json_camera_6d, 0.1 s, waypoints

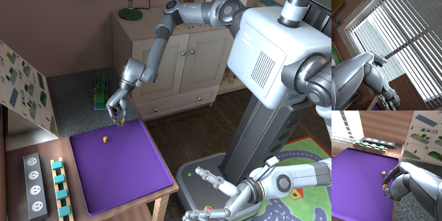R -184 43 1052, 19 91 36, -94 28 -20, 0, tips 13 35 123, 24 57 124, 6 44 64, -13 42 57. L 71 196 605, -95 -28 11, 28 -71 65, 96, tips 17 13 122, 29 -106 123, 6 -107 125, -18 -107 121. Base. Camera 849, 10 -71 -70
{"right": {"position": [-0.184, 0.043, 1.052], "rotation": [0.280, 0.297, -0.913, -0.940, 0.277, -0.199], "gripper": 0.000, "thumb": [0.013, 0.035, 0.123], "index": [0.024, 0.057, 0.124], "middle": [0.006, 0.044, 0.064], "ring": [-0.013, 0.042, 0.057]}, "left": {"position": [0.071, 0.196, 0.605], "rotation": [0.107, -0.650, -0.753, 0.281, -0.706, 0.650], "gripper": 0.096, "thumb": [0.017, 0.013, 0.122], "index": [0.029, -0.106, 0.123], "middle": [0.006, -0.107, 0.125], "ring": [-0.018, -0.107, 0.121]}, "base": [0.000, 0.000, 0.000]}

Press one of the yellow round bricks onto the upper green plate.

{"right": {"position": [-0.222, -0.036, 1.094], "rotation": [0.026, 0.301, -0.953, -0.996, 0.084, 0.000], "gripper": 0.001, "thumb": [0.023, 0.063, 0.111], "index": [0.023, 0.030, 0.110], "middle": [0.006, 0.044, 0.065], "ring": [-0.013, 0.042, 0.057]}, "left": {"position": [0.072, 0.196, 0.606], "rotation": [0.105, -0.656, -0.747, 0.288, -0.699, 0.655], "gripper": 0.096, "thumb": [0.017, 0.013, 0.122], "index": [0.029, -0.106, 0.124], "middle": [0.006, -0.107, 0.125], "ring": [-0.018, -0.107, 0.121]}, "base": [0.000, 0.000, 0.000]}
